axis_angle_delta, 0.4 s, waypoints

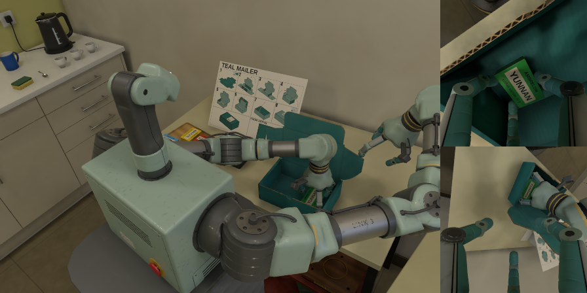R 615 -226 250, 4 46 -89, -2 89 46, 80, tips 0 -48 147, 42 24 147, -42 24 147. L 531 -95 29, 4 1 -100, -12 99 0, 65, tips 0 48 148, 31 -20 147, -31 -20 147. Base. Camera -220 -469 951, 52 57 -63, 67 -73 -11

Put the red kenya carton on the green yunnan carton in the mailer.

right position: 0.0 0.0 0.0; rotation: -0.56 0.83 -0.01 0.1; gripper: 8.0; thumb: 0.0 0.0 0.0; index: 0.0 0.0 0.0; middle: -0.1 0.0 0.0
left position: 0.0 0.0 0.0; rotation: 0.77 -0.55 0.33 0.1; gripper: 7.3; thumb: 0.0 1.6 -0.1; index: 0.0 0.2 0.0; middle: 0.0 0.2 0.0
base: 0.0 0.0 0.0
